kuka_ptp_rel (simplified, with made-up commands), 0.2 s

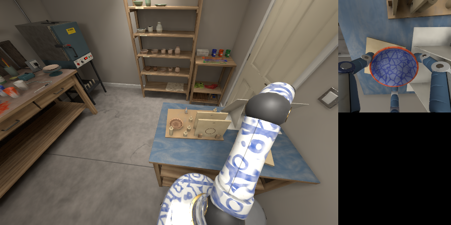R joints 15 37 -30 78 20 69 -17, 508 -296 171, 3 0 -100, 86 -50 2, 93, tips 0 -57 147, 46 27 147, -47 27 147. Torso joints 554. Base. Camera 21 161 721, 70 9 -71, 12 -99 0

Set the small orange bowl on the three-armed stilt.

PTP_REL {A1 4.22, A2 3.54, A3 0.80, A4 -0.01, A5 0.86, A6 -2.97, A7 -4.38}
GRIP(78.5)
SET_index({index_x 0.1, index_y -1.1, index_z 0.1})
SET_middle({middle_x -0.2, middle_y -1.0, middle_z 0.0})
